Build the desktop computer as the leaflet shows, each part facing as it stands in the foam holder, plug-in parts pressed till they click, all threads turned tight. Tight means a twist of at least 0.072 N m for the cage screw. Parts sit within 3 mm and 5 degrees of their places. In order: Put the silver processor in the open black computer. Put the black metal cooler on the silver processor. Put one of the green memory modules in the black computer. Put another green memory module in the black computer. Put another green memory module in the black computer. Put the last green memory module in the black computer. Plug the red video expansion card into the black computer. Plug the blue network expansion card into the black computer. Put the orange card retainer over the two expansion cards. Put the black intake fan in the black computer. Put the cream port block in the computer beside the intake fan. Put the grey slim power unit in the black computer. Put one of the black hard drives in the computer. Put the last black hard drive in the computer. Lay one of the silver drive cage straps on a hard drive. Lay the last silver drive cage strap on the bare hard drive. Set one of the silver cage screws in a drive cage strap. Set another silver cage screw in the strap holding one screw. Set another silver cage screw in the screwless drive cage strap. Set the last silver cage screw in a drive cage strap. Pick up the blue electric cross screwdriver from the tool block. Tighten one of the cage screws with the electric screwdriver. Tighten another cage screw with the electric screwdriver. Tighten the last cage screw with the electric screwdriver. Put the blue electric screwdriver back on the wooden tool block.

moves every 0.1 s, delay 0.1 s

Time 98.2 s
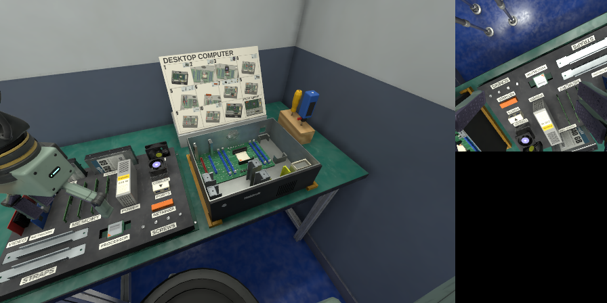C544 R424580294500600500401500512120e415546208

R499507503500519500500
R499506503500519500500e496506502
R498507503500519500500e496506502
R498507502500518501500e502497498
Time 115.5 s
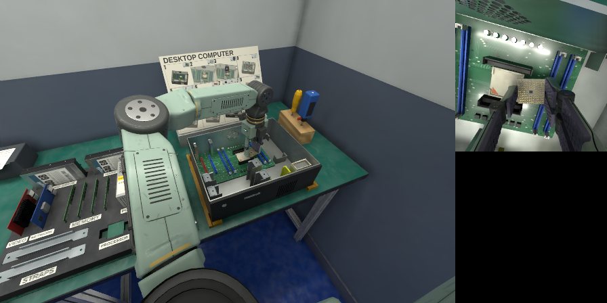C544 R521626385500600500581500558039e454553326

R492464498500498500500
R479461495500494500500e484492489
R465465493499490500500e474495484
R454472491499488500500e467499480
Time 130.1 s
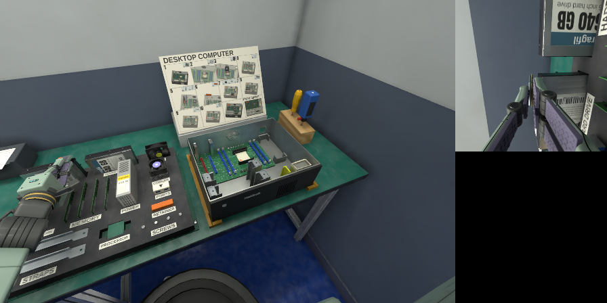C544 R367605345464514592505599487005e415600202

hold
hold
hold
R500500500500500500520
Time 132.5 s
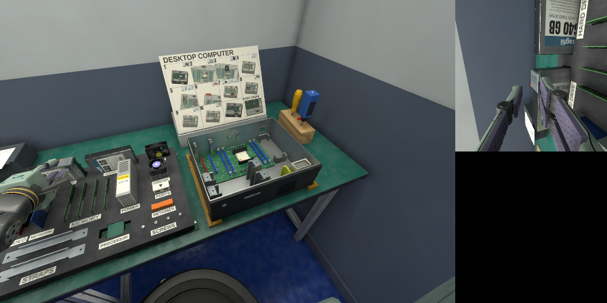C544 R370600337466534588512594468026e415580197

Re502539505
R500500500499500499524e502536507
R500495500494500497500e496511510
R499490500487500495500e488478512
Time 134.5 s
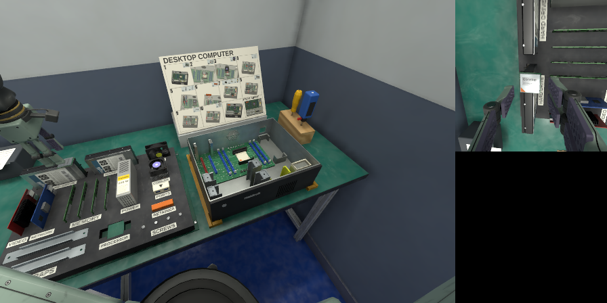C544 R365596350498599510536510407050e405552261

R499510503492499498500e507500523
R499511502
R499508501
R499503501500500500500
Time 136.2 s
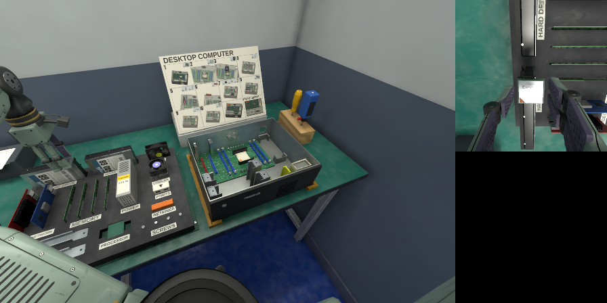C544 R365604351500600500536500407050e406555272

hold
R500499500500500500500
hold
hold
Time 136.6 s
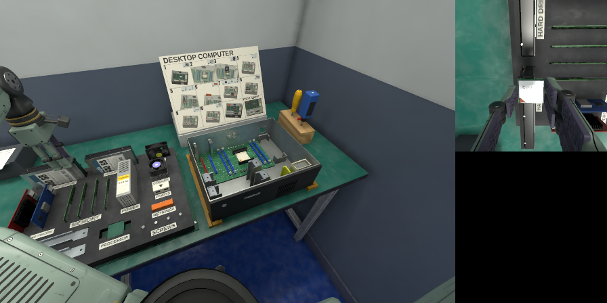C544 R365604351500600500535500406040e406555272

hold
hold
hold
R500494500
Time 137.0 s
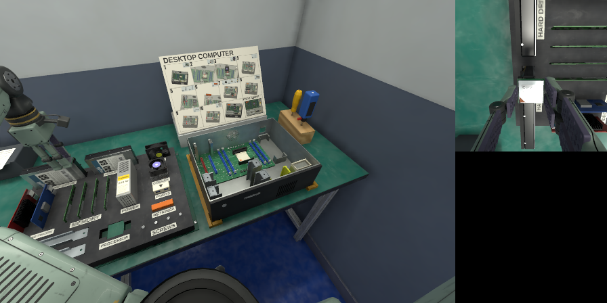C544 R365604351500600500535500406039e406555272

R501487500
R508482502500498500500
R518482504500494500500
R532486507500490500500
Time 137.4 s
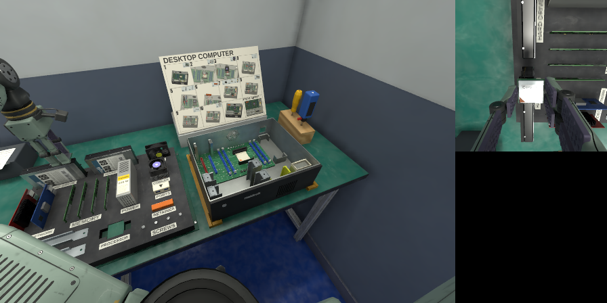C544 R367598352500600500537500407039e407552272

R545490509500486500500
R553494511500484500500
R554496511500484499500
R555499511500483499500
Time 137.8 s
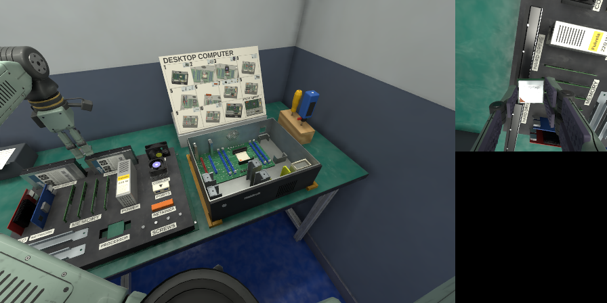C544 R386594356499600500556501417039e408547269

R554500511500483499500
R554501512500484499500
R556501512500483499500e503501511
R555502511500483499500e503503513
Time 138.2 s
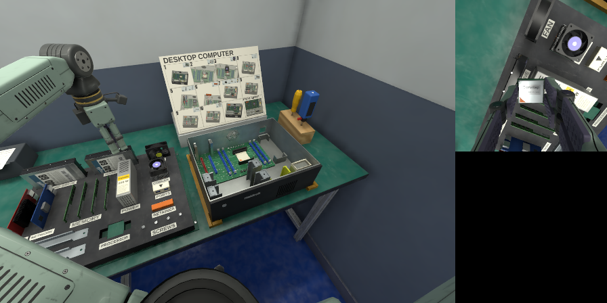C544 R409594360499600500574501433039e410543270

R554503511500483499500e505500516
R553502511500484499500e504506520
R554502512500484499500e506505522
R554504512500483500500e510499523
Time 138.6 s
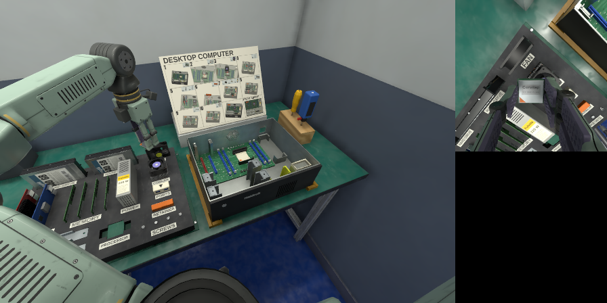C544 R433595365500600500588500453039e412544277

R555504511500483500500e511501525
R555505511500483500500e511508528
R553506512500483499500
R554507512500483499500
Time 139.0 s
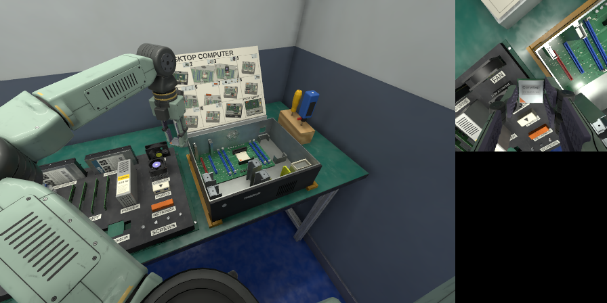C544 R456597370499600500597500477039e416545288

R554507511500484500500
R555508511501484500500e520508532
R552510511501484500500e520513532
R553513511500483499500
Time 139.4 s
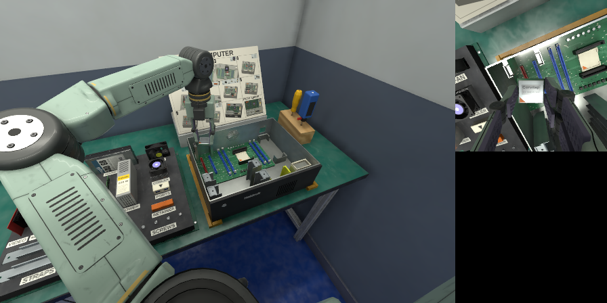C544 R479601375500600500600500501039e425546300

R551515510500484499500
R551518510501485500500
R548522510501485500500
R540528509501487499500
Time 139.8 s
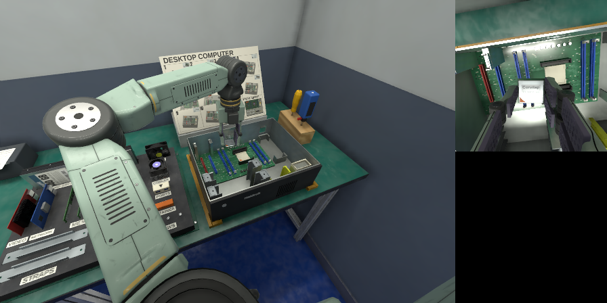C544 R501608379499600499597501524039e437548313

R531531507500490499500
R517525503
R507516501501498500500
R500508500
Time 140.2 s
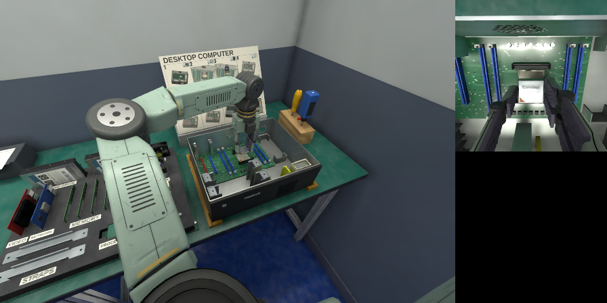C544 R513619381500600499593500536039e445553321

R500504500
hold
hold
hold
R499502501
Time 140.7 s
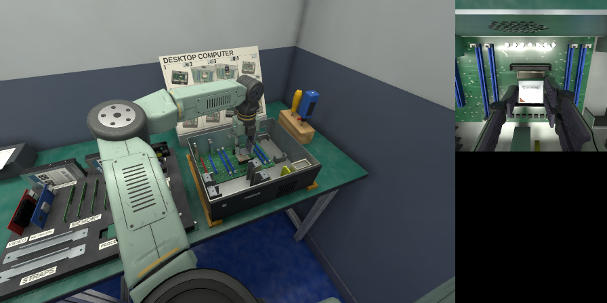C544 R513621381500600500593500536039e445554321

R499506501
R499510501
R500513500
R500512500
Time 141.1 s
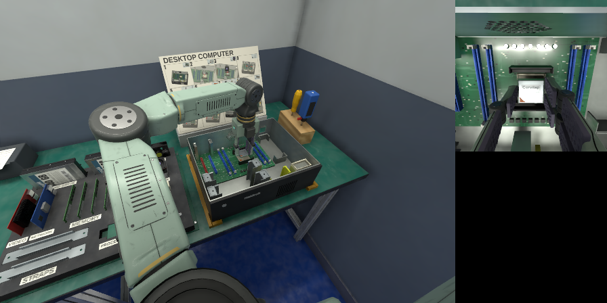C544 R512624382500600500593500536039e445555322

R500508500
R500503500
hold
hold
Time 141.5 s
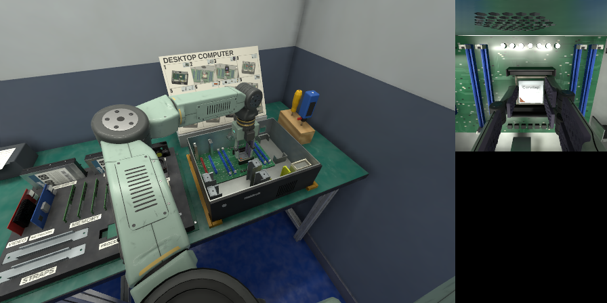C544 R513627382500600500593500536039e445557322

R500500500500500500510
R500500500500500500509
hold
hold
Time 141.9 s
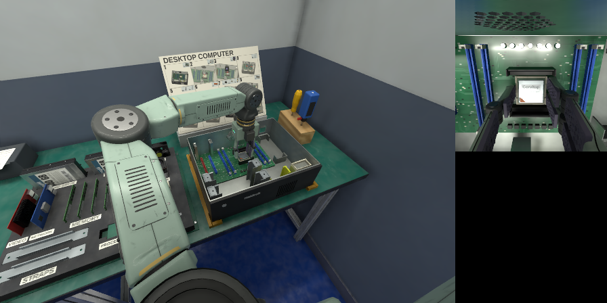C544 R512627382500600500593500536048e445557322

hold
hold
R499493500
R498485500
R494472498
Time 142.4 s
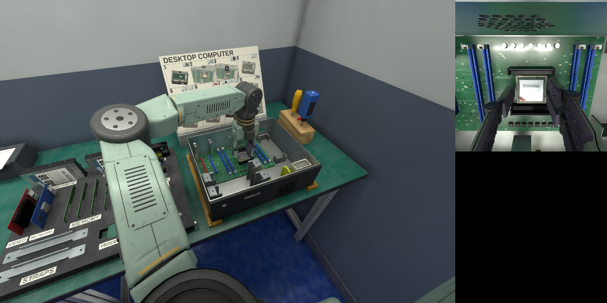C544 R512625381500600500593500536048e445556322

R487462496500500500524
R475458492
R465463488
R456471486
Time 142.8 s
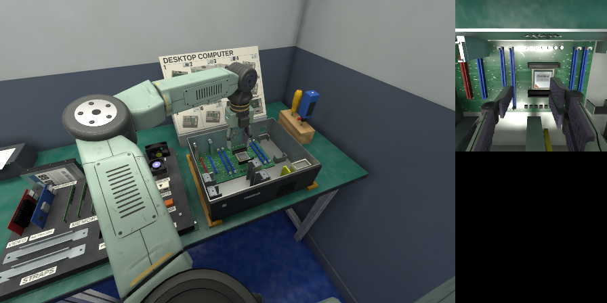C544 R504610379500600501593500536058e441549317

R450478485
R447485484e469498468
R446489483
R446494483
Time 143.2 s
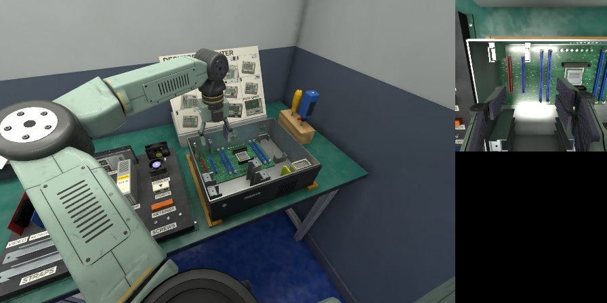C544 R483600373500600501593500536072e428544304

R446497483
R446499483
R444501483
R445504483
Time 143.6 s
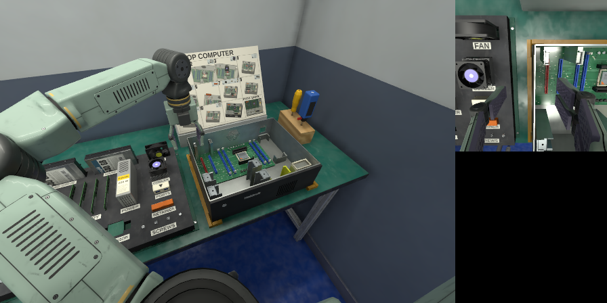C544 R460599365500600501593500536072e417545288

R447508483
R453515485
R461521488
R475521493
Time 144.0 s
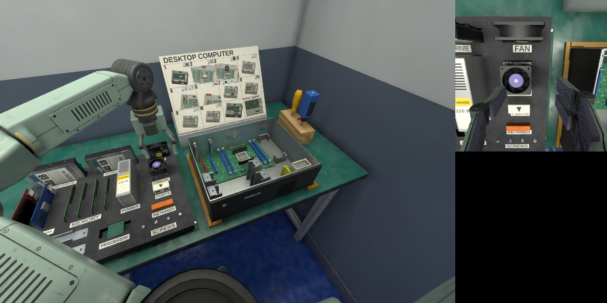C544 R439604359500600500593500536072e409549275

R490516497
R498509499
hold
hold
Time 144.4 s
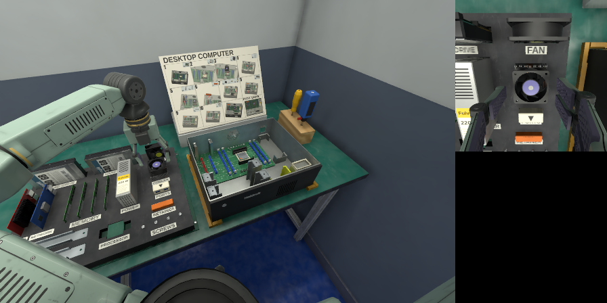C544 R434610357500600500593500536072e407552271

hold
R500502500
R500506500
R500511500
R500515500500499500500
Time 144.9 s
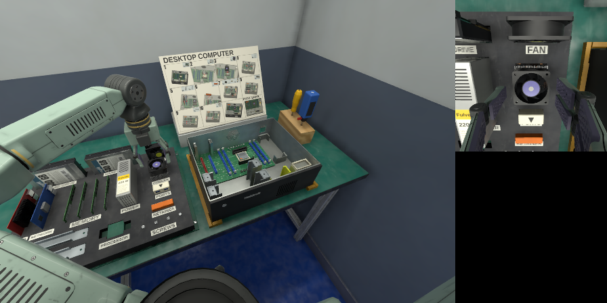C544 R434611357500600500593500536072e407553271

R500517500
R500516500
R500512500
R500508500
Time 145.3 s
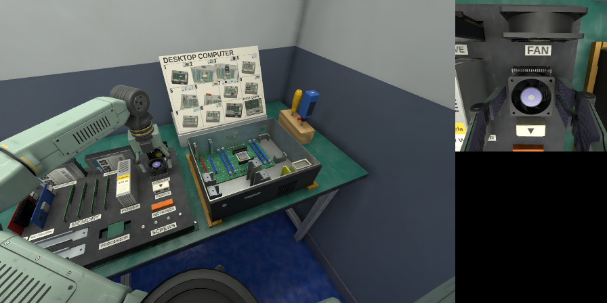C544 R434618357500600500593500537072e406556271

hold
hold
R500500500500500500468
hold
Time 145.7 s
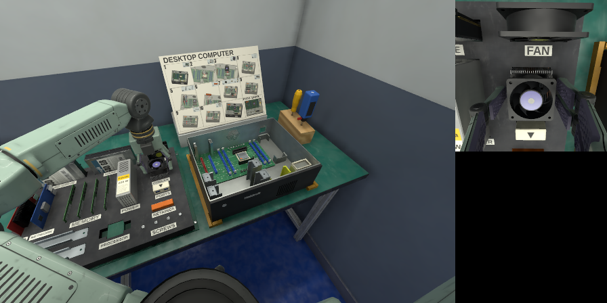C544 R434620357500600500593500537072e406557271

hold
hold
hold
hold
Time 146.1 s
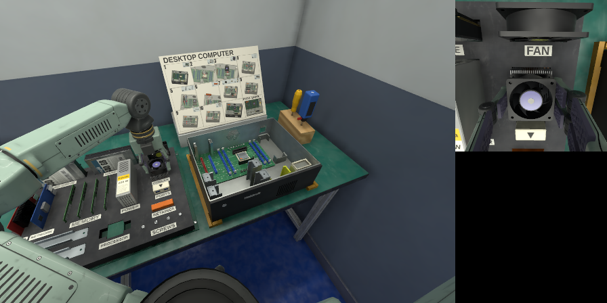C544 R434620357500600500593500537058e406557271

hold
hold
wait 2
R500493500
R500485500
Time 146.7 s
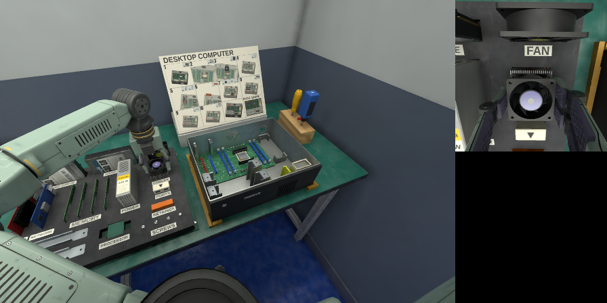C544 R434620357500600500593500537058e406557271

R500473500
R502462501
R509455503
R519454506
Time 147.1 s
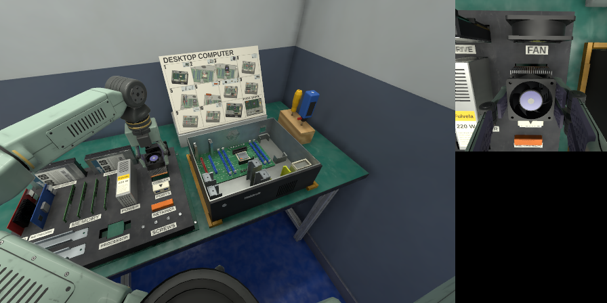C544 R434609357500600500593500537058e407552271

R532463510
R543473514e515487527
R550485516
R554493517
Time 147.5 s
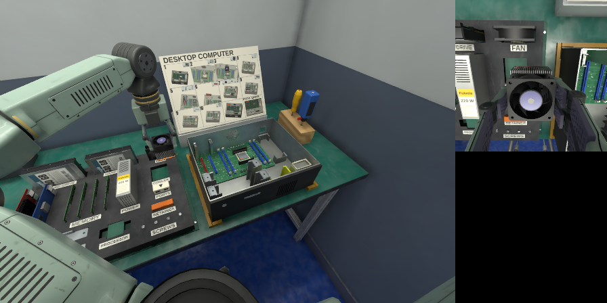C544 R447593361500600500593500537058e413544278

R553501517
R553504517
R553507516e520513538
R553509516e521517539
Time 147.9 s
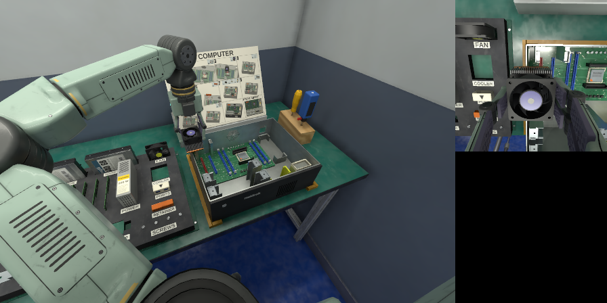C544 R470593368500600500593501537058e422542293

R552512516
R552514517
R552517516
R548520515
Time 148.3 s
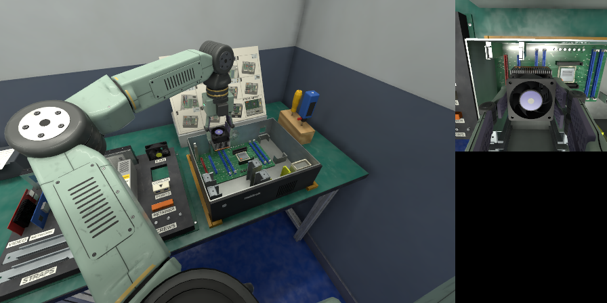C544 R492598375500600500593501537058e432547309

R541525513
R532527510
R519523506
R508517503
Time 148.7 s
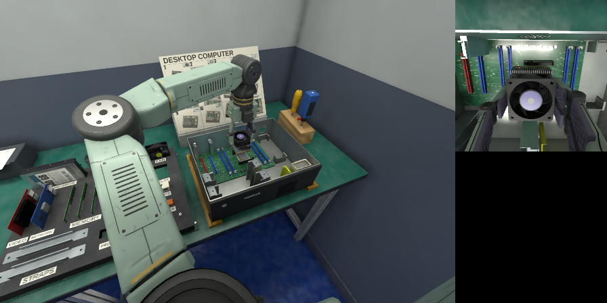C544 R510608381500600500593501537058e444551320

R502508501
hold
hold
hold
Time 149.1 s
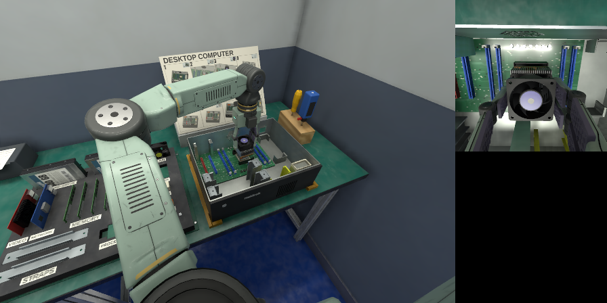C544 R513613382500600500593500537058e445553321

hold
R499502499
R499506499
R500510500
R500513500
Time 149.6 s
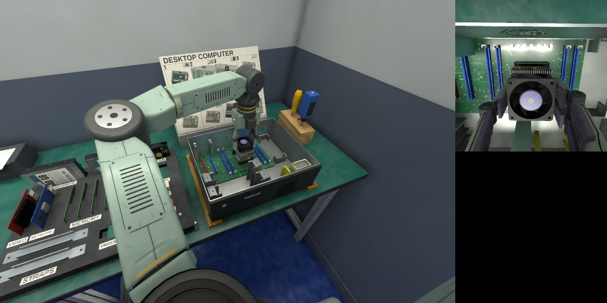C544 R512615381500600500593500537058e445553321

R500511500
R500507500
R500504500
hold
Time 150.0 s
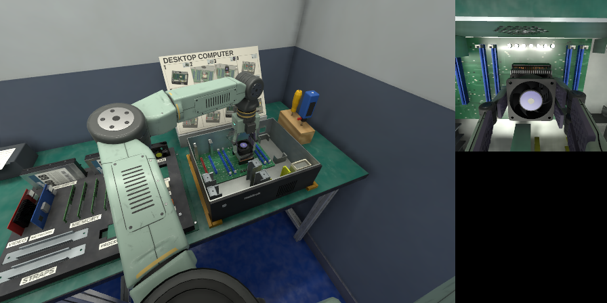C544 R512619381500600500593500537058e445555322

hold
R500504500
R500507500
R500511500
R500514500
hold
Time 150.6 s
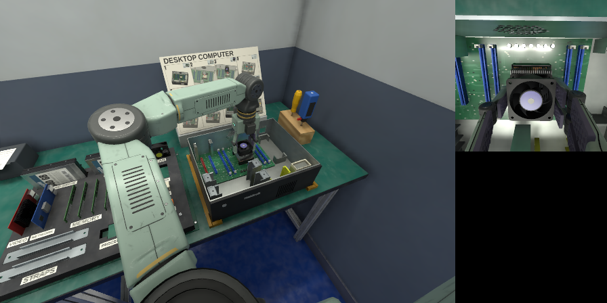C544 R512619382500600501593500537058e445556322

hold
R499507500
R499501500
R499499500499500500500
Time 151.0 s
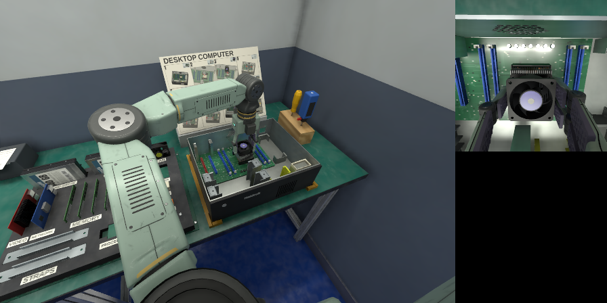C544 R512619382500600501593500536058e445556322

R500497500
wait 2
R499498500
R499500500499500500510
hold
